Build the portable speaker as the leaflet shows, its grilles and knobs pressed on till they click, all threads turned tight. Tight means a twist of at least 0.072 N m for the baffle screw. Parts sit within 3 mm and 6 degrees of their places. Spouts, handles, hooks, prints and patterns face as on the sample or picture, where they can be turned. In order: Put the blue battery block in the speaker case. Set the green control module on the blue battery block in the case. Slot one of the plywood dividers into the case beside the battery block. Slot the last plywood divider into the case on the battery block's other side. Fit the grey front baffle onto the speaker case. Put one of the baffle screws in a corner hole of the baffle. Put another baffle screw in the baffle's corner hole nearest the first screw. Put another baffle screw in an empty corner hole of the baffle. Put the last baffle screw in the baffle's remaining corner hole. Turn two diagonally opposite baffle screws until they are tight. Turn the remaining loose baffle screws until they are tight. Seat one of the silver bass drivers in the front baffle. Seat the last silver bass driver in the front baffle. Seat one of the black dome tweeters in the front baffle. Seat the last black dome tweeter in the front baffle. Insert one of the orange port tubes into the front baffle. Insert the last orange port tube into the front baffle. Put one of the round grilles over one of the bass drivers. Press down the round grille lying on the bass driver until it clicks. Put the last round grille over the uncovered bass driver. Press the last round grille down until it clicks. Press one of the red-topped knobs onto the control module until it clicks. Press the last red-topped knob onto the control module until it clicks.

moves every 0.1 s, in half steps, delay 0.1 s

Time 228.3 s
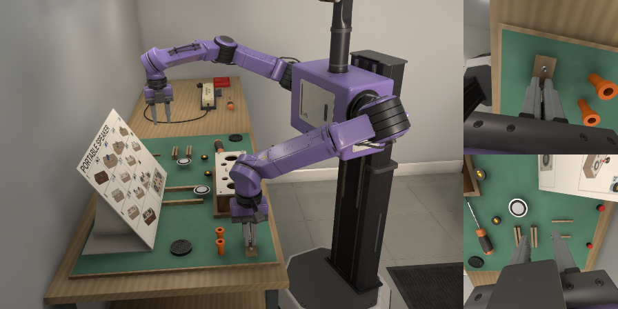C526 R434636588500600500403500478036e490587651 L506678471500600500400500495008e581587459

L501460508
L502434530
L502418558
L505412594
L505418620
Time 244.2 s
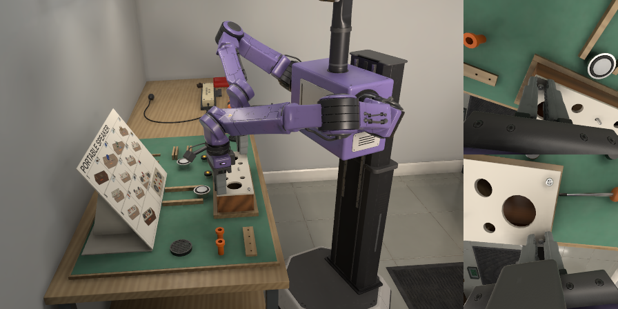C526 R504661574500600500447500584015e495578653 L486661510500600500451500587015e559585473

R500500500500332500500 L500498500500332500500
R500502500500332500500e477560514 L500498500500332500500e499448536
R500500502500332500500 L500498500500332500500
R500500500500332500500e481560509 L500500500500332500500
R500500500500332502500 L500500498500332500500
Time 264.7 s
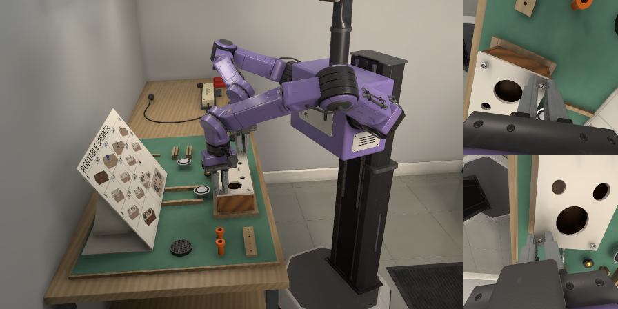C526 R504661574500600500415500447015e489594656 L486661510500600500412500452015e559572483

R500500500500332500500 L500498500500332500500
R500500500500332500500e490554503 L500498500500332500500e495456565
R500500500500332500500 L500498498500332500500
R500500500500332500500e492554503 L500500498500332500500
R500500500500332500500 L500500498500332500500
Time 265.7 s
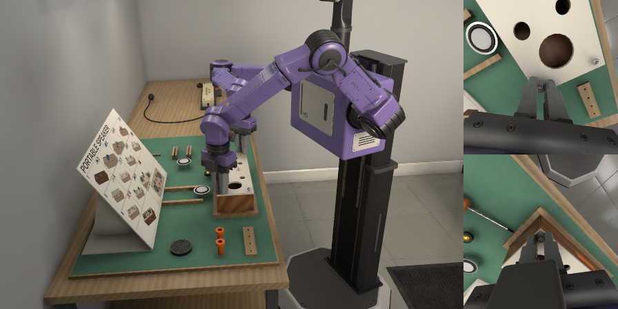C526 R504661574500600500593500462015e486613656 L486661510500600500591500458015e556559510

R500500500500608500500e502466502 L500500500500610500500
R500500500500648500500 L500502498500650500500
R500500500500662500500e504454504 L500502498500662500500e506526419
R502500500500666500497 L500502498500666500497
R502500500500668500500e506452500 L500502500502668500500
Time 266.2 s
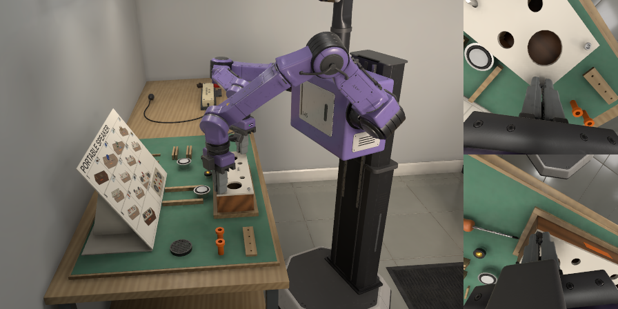C526 R504661574500600500547500412008e487605656 L486661510500600499542499409007e558563498

R502500500500668500500 L500502500502668500500
R502500498500668500500e508450497 L500502500502668500500
R502500498500668500500e508454495 L500502500502668500500
R500500498500668500500 L500502500500668500500
R500500498500668500500e512450493 L500502500500668500500e504554440
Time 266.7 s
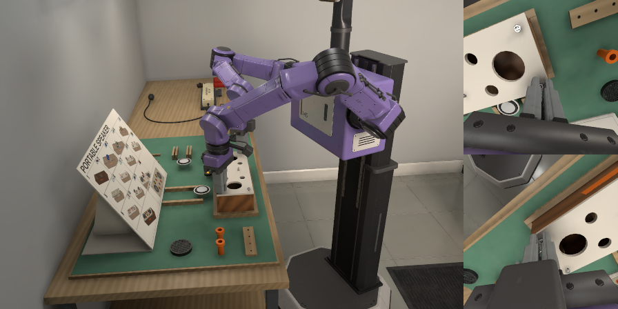C526 R504661574500600500441500419008e489596656 L486661510500600500436500423007e559571485

R500500498500668500500 L500502500502668500500
R500500498500668500500e515446491 L500502500502668500500
R500500498500670500500 L500502500502668500500
R500500498500668500500e519448491 L500502500502668500500e501556460
R500500498498668500500 L500502500500668500500
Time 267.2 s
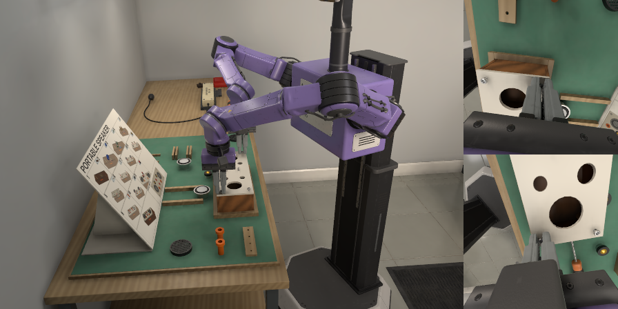C526 R504661574500600500402500518008e492585654 L486661510500600500403500523007e559581476

R500500498498668500500e523448488 L500502500500668500500e500556468
R500500498498668500500 L500502500500668500500
R500500500500668500500e529442482 L502502500500668498500
R500500500500668500500 L502502500502668498500
R500500500500652500500e532444478 L502502500502652500500e501550480
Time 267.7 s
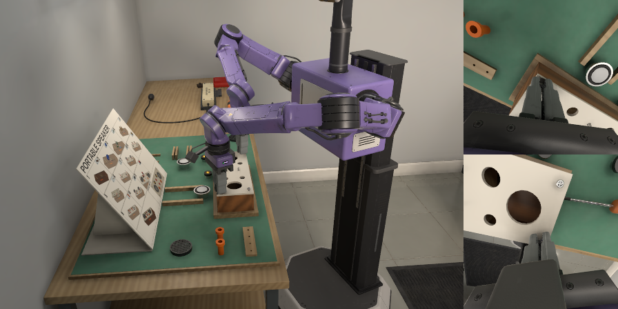C526 R504661574500600500473500596008e497574651 L486661510500600499478501598007e559591471

R500500500500570500500 L502502500502568500500
R500498500500472500507e490516507 L502502500500472500508
R500498500500392500500 L502502500500390500500
R500500500500350500500e466560523 L500498500500350500500e499458518
R500500500500338500500 L498498502500336500500
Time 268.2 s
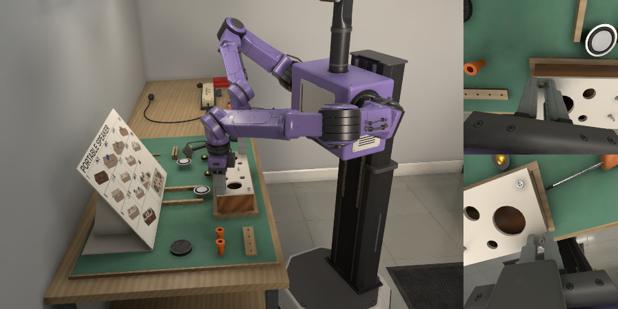C526 R504661574500600500487500599015e497574651 L487661509500600500492500600015e559590471

R500500500500334500500e469566518 L500498500500334500500
R500500498500332500500 L500500500500332500500
R500500500500332500500e475562516 L500500498500332500500e500450530
R500500500500332500500 L500500500500332500500
R500500502500332500500e481558511 L500498500500332500500
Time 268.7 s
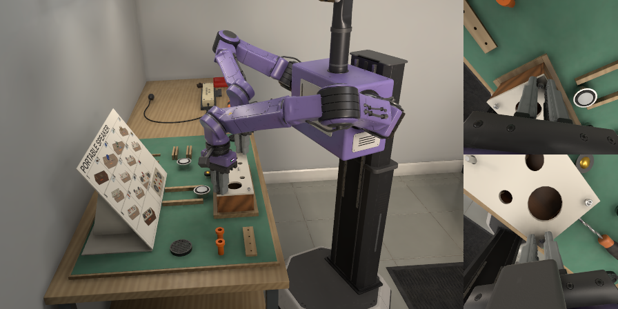C526 R504661574500600500406500533015e491586654 L486661510500600500407500538015e559581476

R500500500500332502500 L500500500500332500500
R500500500500332500500e485556509 L502498500500332500500e497450546
R500500500500332500500 L500500500500332500500
R500500500500332500500e488552505 L500498500500332500500
R500500500500332500500 L500500498500332500500
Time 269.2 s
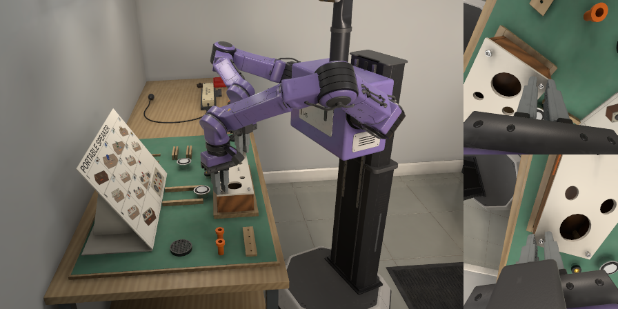C526 R504661574500600500429500429015e488596656 L486661510500600500425500433015e559571485

R500500500500332500500e490554503 L500498498500332500500
R500500500500332500500 L500498498500332500500
R500500500500332500500e492556503 L500498500500332500500e495464569
R500500500498332500500 L500500500500332500500
R500500500498332500500e496556502 L500500500500334500500
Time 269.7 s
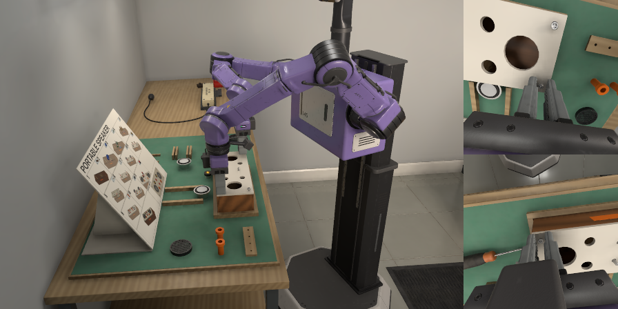C526 R504661574500600500532500405015e487606656 L486661510500600500528500404015e557563499

R500500500500332500500 L500500500500334500500
R500500500500334500500e498552496 L500500500500332500500
R500500500500332500500 L500500500500332500500
R500500500500340500500e500550498 L500498498500340500500
R500500500500382500500 L500498498500382500500
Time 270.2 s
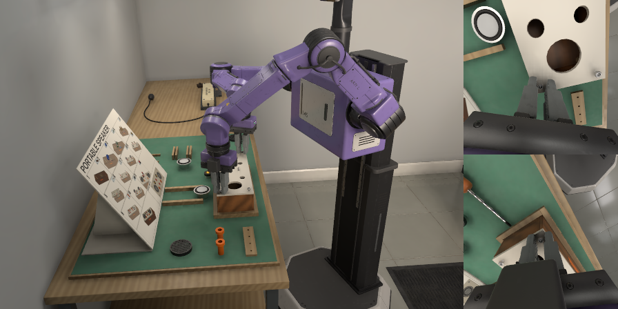C526 R504661574500600500599500487015e487616655 L487661510500600500598500483015e556559514

R500500500500430500500
L500500500
L500500500500492500500
hold
hold
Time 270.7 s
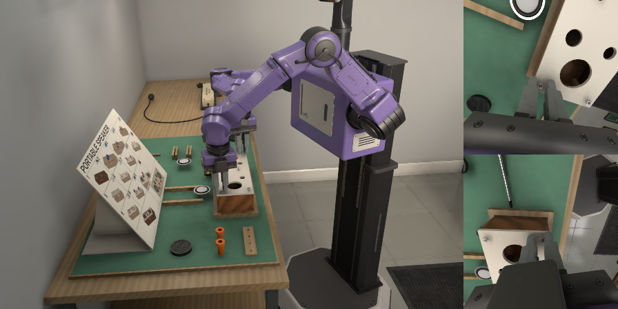C526 R504661574500600500596500529015e487618655 L486661510500600500597500523015e556559518

R502500502500550500485 L500500500500548500485
R502500500500598500500e500472504 L500500500500596500500e504502452
R500500500500640500500 L502500500500638500500
R500500500500658500500e501456508 L500500500500656500500
R500500500500664500500 L502500500500662500500
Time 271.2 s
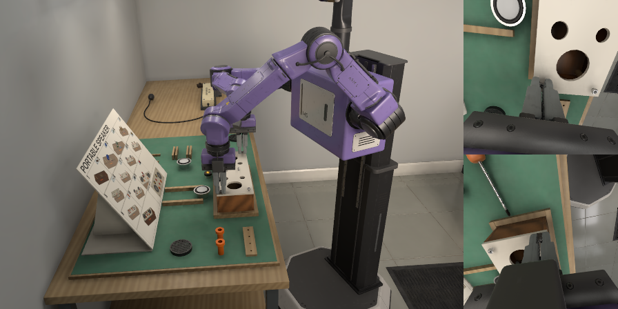C526 R504661574500600500598500481007e487613656 L486661510500600500597500477007e556559510

R502500500500664500500e502454504 L502502500500662500500
R502500500500666500500 L502500500502662500500e508526419
R502500500500666500500 L502500500502662500500
R502500500500666500500e506452500 L502500500502662498500
R502500500500664500500 L502502500500662500500
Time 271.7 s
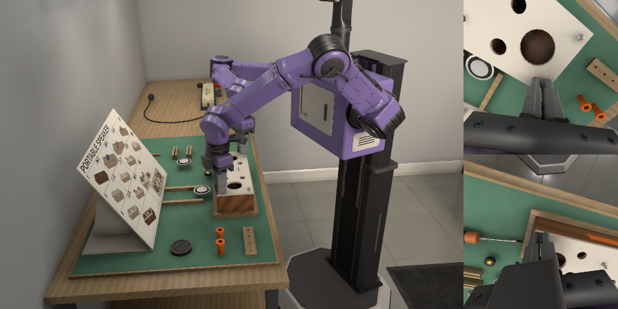C526 R504661574500600500528500404007e487603656 L486661510500600500525500403007e558564496

R502500500500664500500e508452497 L502502500500662500500e505546427
R502500500500664500500 L502502500500664500500
R502500500500666500500e510452495 L502502500500664498500
R502500498500666500500 L502500500502664498500
R502500498500666498500e512452493 L500500500502662498500
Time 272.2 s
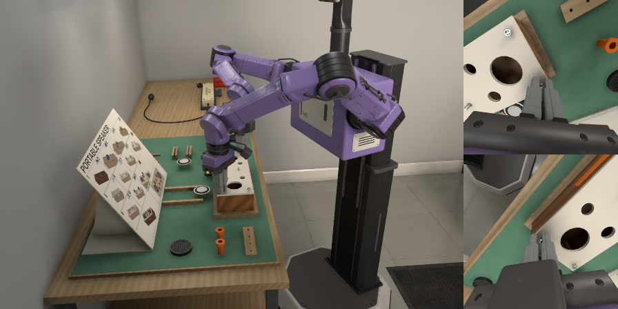C526 R504661574499600500420500440007e489594656 L486661510500600499419499441007e559572483

R502500498500666498500 L500500500502662500500
R500500498500666500500e516452493 L500500500502662500500e502556452
R500500498500666500500 L500500498500662500500
R500500500500666500500e519448491 L500502498500664500500
R500500500500662500500 L500502498500660500500
